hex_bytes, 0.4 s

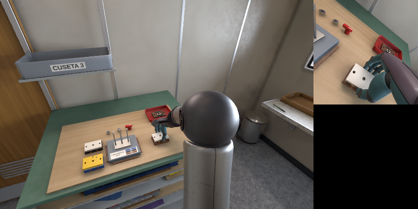R 20 580 584, -9 100 -3, -41 0 91, 47, tips 15 15 124, 21 78 125, 4 77 125, -12 76 122, -28 73 109. Base. Camera 626, 0 55 84, 100 0 0

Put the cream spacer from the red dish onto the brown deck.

7FD7FB833800800800A95800800800800800800800800800800800800800800800800800800
